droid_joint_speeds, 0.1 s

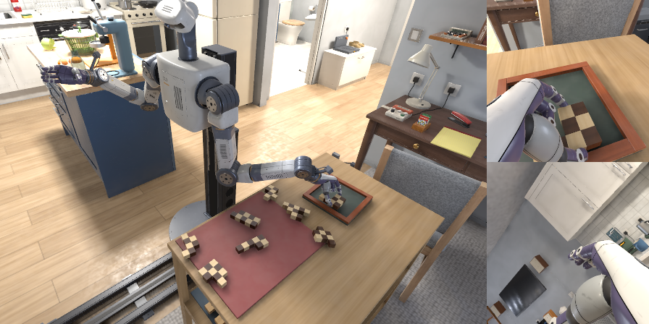R joints -15 38 34 138 -88 24 -130, 434 -286 463, 45 88 15, 80 -47 37, 96, tips 15 -12 123, 21 106 124, 4 106 125, -13 107 122, -28 104 102. L joints -2 1 121 111 -17 -67 72, -209 632 48, 0 56 -83, 100 0 0, 42, tips 15 -8 124, 14 -85 125, 6 -45 62, -10 -43 56, -22 -41 51. Torso joints 697. Base. Camera 720 955 883, -59 -55 -60, -71 71 5

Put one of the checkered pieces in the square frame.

[0.00, 0.00, 0.00, 0.00, -0.01, 0.00, 0.01, 0.00, 0.000, 0.000, 0.000, 0.000, 0.000, 0.000, 0.000, 0.000, 0.000, 0.000, 0.000, 0.000, 0.000, 0.000, 0.000, 0.01, -0.01, 0.00, -0.05, -0.01, 0.06, 0.02, 0.72, 0.000, 0.000, 0.000, 0.000, 0.000, 0.000, 0.000, 0.000, 0.000, 0.000, 0.000, 0.000, 0.000, 0.000, 0.000, 0.000, 0.000, 0.000, 0.00]
